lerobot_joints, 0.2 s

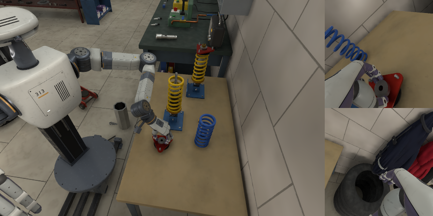R joints 129 51 -84 84 -89 98 -147, 546 -303 494, 0 0 -100, 100 0 0, 96, tips 15 -12 123, 21 106 124, 4 106 125, -13 107 122, -28 104 102. L joints 74 46 -89 110 39 -80 87, 568 190 43, 0 0 -100, -96 -29 0, 36, tips 15 -21 124, 24 -72 125, 7 -72 125, -10 -40 65, -21 -39 59. Torso joints 542. Base. Camera 838 -258 840, -35 59 -73, 86 52 0
{"right_j1.pos": 129.0, "right_j2.pos": 50.7, "right_j3.pos": -83.9, "right_j4.pos": 84.0, "right_j5.pos": -89.5, "right_j6.pos": 97.7, "right_j7.pos": -146.6, "right_grip.pos": 100, "right_thumb_x.pos": 15.0, "right_thumb_y.pos": -12.0, "right_thumb_z.pos": 123.1, "right_index_x.pos": 21.1, "right_index_y.pos": 105.6, "right_index_z.pos": 124.2, "right_middle_x.pos": 4.0, "right_middle_y.pos": 106.3, "right_middle_z.pos": 125.3, "right_ring_x.pos": -12.5, "right_ring_y.pos": 106.7, "right_ring_z.pos": 121.6, "right_little_x.pos": -28.1, "right_little_y.pos": 104.4, "right_little_z.pos": 102.2, "left_j1.pos": 74.3, "left_j2.pos": 45.9, "left_j3.pos": -88.9, "left_j4.pos": 110.4, "left_j5.pos": 39.1, "left_j6.pos": -80.2, "left_j7.pos": 86.9, "left_grip.pos": 37, "left_thumb_x.pos": 15.3, "left_thumb_y.pos": -21.2, "left_thumb_z.pos": 124.2, "left_index_x.pos": 23.6, "left_index_y.pos": -71.9, "left_index_z.pos": 125.3, "left_middle_x.pos": 6.6, "left_middle_y.pos": -72.3, "left_middle_z.pos": 125.4, "left_ring_x.pos": -9.9, "left_ring_y.pos": -40.1, "left_ring_z.pos": 65.3, "left_little_x.pos": -21.1, "left_little_y.pos": -38.9, "left_little_z.pos": 58.8, "t1.pos": 541.7, "forward.pos": 0.0, "left.pos": 0.0, "turn_left.pos": 0.0}

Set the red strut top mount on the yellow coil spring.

{"right_j1.pos": 129.0, "right_j2.pos": 50.7, "right_j3.pos": -83.9, "right_j4.pos": 84.1, "right_j5.pos": -89.5, "right_j6.pos": 97.7, "right_j7.pos": -146.6, "right_grip.pos": 100, "right_thumb_x.pos": 14.9, "right_thumb_y.pos": -12.0, "right_thumb_z.pos": 123.1, "right_index_x.pos": 21.1, "right_index_y.pos": 105.6, "right_index_z.pos": 124.3, "right_middle_x.pos": 3.9, "right_middle_y.pos": 106.3, "right_middle_z.pos": 125.3, "right_ring_x.pos": -12.6, "right_ring_y.pos": 106.7, "right_ring_z.pos": 121.6, "right_little_x.pos": -28.1, "right_little_y.pos": 104.3, "right_little_z.pos": 102.2, "left_j1.pos": 74.5, "left_j2.pos": 46.0, "left_j3.pos": -88.8, "left_j4.pos": 110.6, "left_j5.pos": 39.4, "left_j6.pos": -80.5, "left_j7.pos": 86.8, "left_grip.pos": 20, "left_thumb_x.pos": 18.2, "left_thumb_y.pos": -52.4, "left_thumb_z.pos": 114.1, "left_index_x.pos": 21.6, "left_index_y.pos": -56.1, "left_index_z.pos": 121.4, "left_middle_x.pos": 5.6, "left_middle_y.pos": -57.5, "left_middle_z.pos": 119.5, "left_ring_x.pos": -9.9, "left_ring_y.pos": -40.1, "left_ring_z.pos": 62.3, "left_little_x.pos": -21.0, "left_little_y.pos": -38.9, "left_little_z.pos": 56.4, "t1.pos": 541.7, "forward.pos": 0.0, "left.pos": 0.0, "turn_left.pos": 0.0}
